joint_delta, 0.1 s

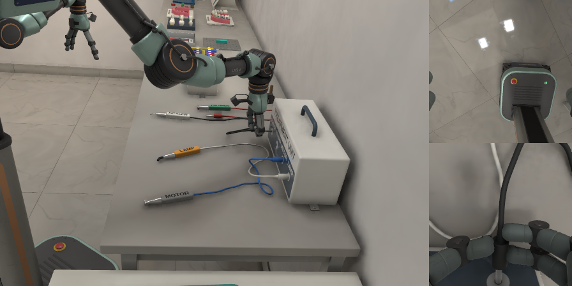R joints 14 37 67 32 -81 -54, 478 -537 48, 7 -7 -100, 76 65 0, 7, tips 0 -13 129, 12 9 130, -12 11 131. L joints 11 -1 103 -1 -113 90, 462 233 129, 0 0 -100, 0 -100 0, 126, tips 0 75 145, 12 -74 147, -12 -74 147. Torso joints 886. Base. Camera -514 -952 655, 74 42 -53, 54 -84 8

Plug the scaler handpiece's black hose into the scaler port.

R524498465495507481493t500519487i500485491m500483490 L500500499500500500500 B500500500
